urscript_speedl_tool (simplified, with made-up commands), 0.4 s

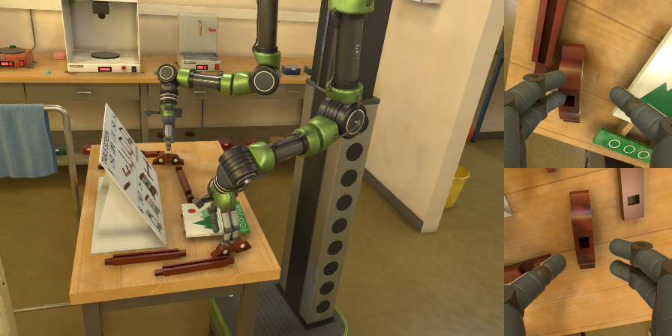R -254 637 1439, -1 100 4, -14 -4 99, 41, tips 0 -30 145, 12 28 146, -12 28 146. L -29 665 937, 3 100 -4, -54 5 84, 43, tips 0 30 146, 12 -29 147, -12 -31 149. Base. Camera 721, 4 45 89, 100 -8 0

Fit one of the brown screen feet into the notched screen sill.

right: speedl(in_tool([0.000, -0.001, 0.000, 0.00, 0.00, 0.00]), a=5)
right: rq_move(171)
right: set_thumb([0.000, 0.000, 0.000])
right: set_index([0.000, 0.000, 0.000])
right: set_middle([0.000, 0.000, 0.000])
left: speedl(in_tool([-0.044, -0.041, -0.029, -0.05, -0.02, -0.05]), a=5)
left: rq_move(169)
left: set_thumb([0.000, 0.000, 0.000])
left: set_index([0.000, 0.000, 0.000])
left: set_middle([0.000, 0.010, -0.007])
set_base([0.000, 0.000, 0.000])
